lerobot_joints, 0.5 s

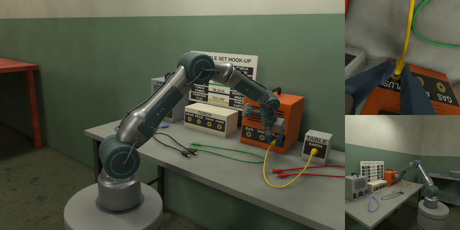R joints 39 38 81 24 37 -45, 644 -414 918, 49 -8 -87, 17 99 0, 18. Torso joints 62. Base. Camera -656 -577 1405, 84 45 -29, 48 -88 2
{"j1.pos": 38.7, "j2.pos": 37.9, "j3.pos": 81.1, "j4.pos": 23.8, "j5.pos": 36.9, "j6.pos": -45.2, "grip.pos": 20, "t1.pos": 61.6, "forward.pos": 0.0, "left.pos": 0.0, "turn_left.pos": 0.0}

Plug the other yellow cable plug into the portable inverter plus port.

{"j1.pos": 38.0, "j2.pos": 39.7, "j3.pos": 77.9, "j4.pos": 22.7, "j5.pos": 37.9, "j6.pos": -43.4, "grip.pos": 0, "t1.pos": 61.6, "forward.pos": -0.1, "left.pos": 0.0, "turn_left.pos": 0.0}
